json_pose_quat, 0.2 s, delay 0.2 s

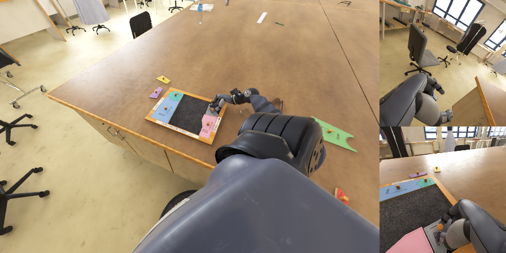R 381 -500 33, 21 57 -79, 93 -36 0, 3, tips 16 32 124, 16 56 125, 7 45 63, -10 43 56, -22 42 51. L 469 424 247, 63 -62 -47, -66 -75 11, 23, tips 15 -20 124, 15 -73 125, 6 -44 74, -10 -40 66, -22 -39 60. Base. Camera 102 -50 594, 41 -39 -82, -69 -72 0
{"right": {"position": [0.381, -0.500, 0.033], "rotation": [0.183, -0.780, -0.537, -0.264], "gripper": 0.003, "thumb": [0.016, 0.032, 0.124], "index": [0.016, 0.056, 0.125], "middle": [0.007, 0.045, 0.063], "ring": [-0.010, 0.043, 0.056], "little": [-0.022, 0.042, 0.051]}, "left": {"position": [0.469, 0.424, 0.247], "rotation": [0.227, 0.812, -0.275, 0.462], "gripper": 0.023, "thumb": [0.015, -0.020, 0.124], "index": [0.015, -0.073, 0.125], "middle": [0.006, -0.044, 0.074], "ring": [-0.010, -0.040, 0.066], "little": [-0.022, -0.039, 0.060]}, "base": [0.000, 0.000, 0.000]}

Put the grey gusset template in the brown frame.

{"right": {"position": [0.379, -0.499, 0.032], "rotation": [0.182, -0.780, -0.537, -0.263], "gripper": 0.000, "thumb": [0.016, 0.037, 0.123], "index": [0.017, 0.052, 0.124], "ring": [-0.010, 0.044, 0.055], "little": [-0.021, 0.041, 0.051]}, "left": {"little": [-0.021, -0.039, 0.060]}}
